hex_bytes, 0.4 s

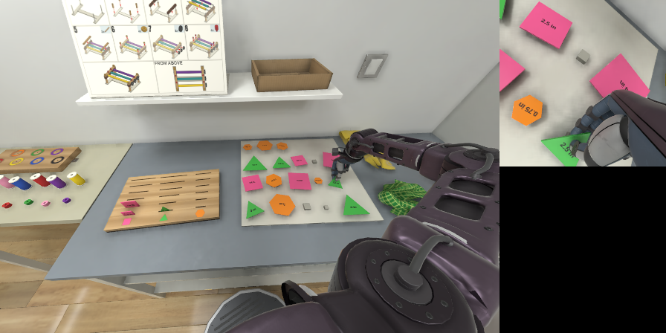R 351 529 428, -5 89 -45, 11 45 89, 2, tips 13 32 103, 19 45 104, 5 47 103, -8 34 52, -17 33 47. Base. Head -28 47. Camera 563, 0 73 68, 100 0 0

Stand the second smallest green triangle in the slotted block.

8027507A6800800800FFF80C8397ED7FC7D78018037D87F58017FE7E07FE80E7E3800800800800800
